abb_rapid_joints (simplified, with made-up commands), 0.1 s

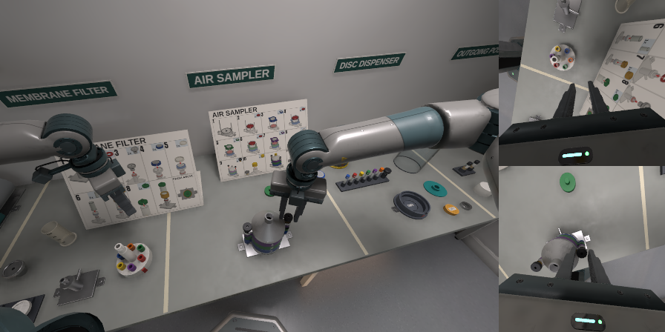R joints 94 27 -105 127 -96 78 -73, 442 -77 149, 0 0 -100, -12 -99 0, 31. L joints 113 77 -123 134 87 -80 -164, 405 399 177, -1 0 -100, 64 77 0, 31. Torso joints 755. Base. Camera 135 10 680, 68 7 -73, 11 -99 0
T_ROB_R: MoveAbsJ [93.5,27.0,-105.0,127.3,-95.9,77.5,-72.5], v10, fine, tool0;
T_ROB_R: g_MoveTo 30.9;
T_ROB_L: MoveAbsJ [113.2,77.2,-122.6,134.0,86.7,-79.6,-164.3], v10, fine, tool0;
T_ROB_L: g_MoveTo 31.5;
Set_torso [754.5];
Set_base [0.0,0.0,0.0];

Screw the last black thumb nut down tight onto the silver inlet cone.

T_ROB_R: MoveAbsJ [95.2,26.7,-106.6,127.3,-95.2,75.9,-111.9], v80, fine, tool0;
T_ROB_L: MoveAbsJ [113.0,77.3,-121.9,134.0,87.0,-80.0,-164.3], v30, fine, tool0;
Set_torso [752.5];
Set_base [0.0,-0.1,0.0];
